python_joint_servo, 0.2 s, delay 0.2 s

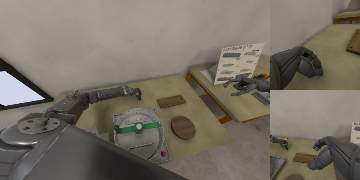R joints 75 62 -73 67 129 -66 -15, 573 -330 357, -24 59 -77, 93 38 0, 45, tips 12 11 105, 20 68 105, 5 68 105, -8 34 55, -18 33 50. L joints 40 39 -71 78 35 -27 68, 571 154 59, 4 -44 -89, -100 -8 0, 19, tips 13 -22 104, 20 -54 105, 5 -54 105, -8 -34 53, -18 -33 48. Torso joints 861. Base. Head 21 52. Camera 125 26 724, 58 22 -78, 36 -93 0
right.servo_j([1.311, 1.087, -1.270, 1.173, 2.259, -1.160, -0.254])
right.gripper.move(0.045)
right.move_thumb(0.012, 0.011, 0.105)
right.move_index(0.020, 0.068, 0.105)
right.move_middle(0.005, 0.068, 0.105)
right.move_ring(-0.008, 0.034, 0.055)
right.move_little(-0.018, 0.033, 0.050)
left.servo_j([0.705, 0.688, -1.238, 1.366, 0.606, -0.464, 1.186])
left.gripper.move(0.019)
left.move_thumb(0.013, -0.022, 0.104)
left.move_index(0.020, -0.054, 0.105)
left.move_middle(0.005, -0.054, 0.105)
left.move_ring(-0.008, -0.034, 0.053)
left.move_little(-0.018, -0.033, 0.048)
torso.move(0.861)
base.move(0.000, 0.000, 0.000)
head.move(0.367, 0.899)

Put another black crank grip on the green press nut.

right.servo_j([1.311, 1.088, -1.270, 1.174, 2.259, -1.159, -0.253])
right.gripper.move(0.044)
right.move_thumb(0.012, 0.012, 0.104)
right.move_little(-0.018, 0.033, 0.049)
left.servo_j([0.746, 0.774, -1.215, 1.563, 0.641, -0.591, 1.196])
left.gripper.move(0.004)
left.move_thumb(0.014, -0.038, 0.100)
left.move_index(0.019, -0.045, 0.103)
left.move_middle(0.005, -0.046, 0.102)
left.move_ring(-0.008, -0.034, 0.051)
left.move_little(-0.017, -0.033, 0.045)
head.move(0.365, 0.899)
